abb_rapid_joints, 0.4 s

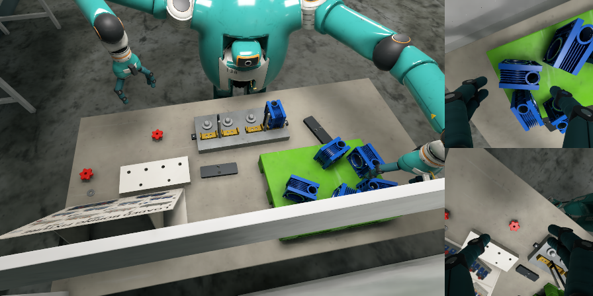R joints 69 113 -48 129 112 -85 -102, 309 -379 223, 0 0 -100, -77 64 0, 95, tips 0 -57 145, 12 56 147, -12 56 147. L joints 96 56 -73 35 -87 95 -101, 615 428 191, -1 0 -100, -20 -98 0, 104, tips 0 61 146, 12 -60 146, -12 -60 146. Torso joints 471. Base. Camera 882 -52 822, -50 -3 -87, -3 100 -1
T_ROB_R: MoveAbsJ [68.8,113.3,-48.3,129.1,111.8,-85.0,-101.9], vmax, fine, tool0;
T_ROB_R: g_MoveTo 95.4;
T_ROB_R: Set_thumb [0.0,-56.7,145.3];
T_ROB_R: Set_index [11.5,55.8,146.8];
T_ROB_R: Set_middle [-11.5,55.8,146.7];
T_ROB_L: MoveAbsJ [95.8,56.0,-72.6,35.4,-87.3,95.5,-101.3], vmax, fine, tool0;
T_ROB_L: g_MoveTo 103.6;
T_ROB_L: Set_thumb [0.0,61.1,145.5];
T_ROB_L: Set_index [11.5,-59.6,146.4];
T_ROB_L: Set_middle [-11.5,-59.6,146.4];
Set_torso [471.0];
Set_base [0.0,0.0,0.0];

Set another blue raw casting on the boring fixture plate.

T_ROB_R: MoveAbsJ [68.8,113.1,-48.2,129.1,111.8,-85.2,-101.8], vmax, fine, tool0;
T_ROB_R: g_MoveTo 95.7;
T_ROB_R: Set_thumb [0.0,-57.2,145.4];
T_ROB_R: Set_index [11.5,56.6,146.7];
T_ROB_R: Set_middle [-11.5,56.6,146.5];
T_ROB_L: MoveAbsJ [95.7,56.2,-72.5,35.6,-87.2,95.3,-101.2], vmax, fine, tool0;
T_ROB_L: g_MoveTo 103.7;
T_ROB_L: Set_thumb [0.0,61.6,145.6];
T_ROB_L: Set_index [11.5,-60.0,146.3];
T_ROB_L: Set_middle [-11.5,-60.0,146.3];
Set_base [0.4,2.2,-0.5];
